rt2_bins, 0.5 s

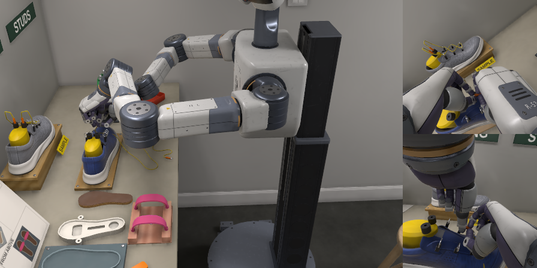R 607 -47 115, 41 51 -75, 91 -25 32, 0, tips 18 37 105, 20 53 107, 6 44 71, -10 40 62, -21 40 56. L 602 -31 138, -2 -3 -100, -100 0 2, 0, tips 16 -39 125, 16 -55 125, 6 -44 68, -10 -42 61, -21 -40 55. Base. Camera 272 1180 870, -2 -84 -54, -100 3 -1

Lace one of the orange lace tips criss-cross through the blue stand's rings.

0 128 128 128 128 128 128 255 128 128 128 128 126 128 128 128 125 128 129 125 127 129 125 128 128 128 128 128 128 255 127 130 129 127 126 129 128 128 128 128 128 128 128 128 128 128 128 128
